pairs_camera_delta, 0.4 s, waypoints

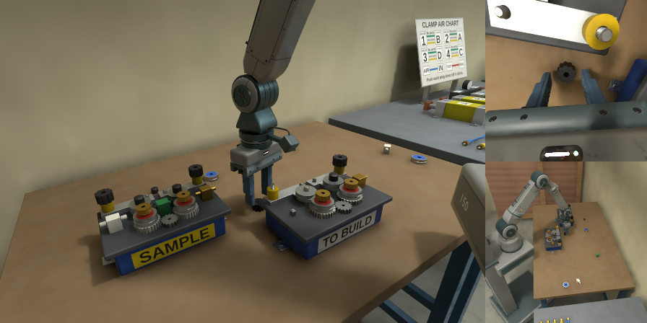R 35 73 605, 5 91 42, -70 33 -63, 43. Base. Camera 359, -5 -91 -42

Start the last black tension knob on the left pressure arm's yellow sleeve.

position x=+0 y=+18 z=+8 | base forward=+0 left=+0 turn_left=+0.0
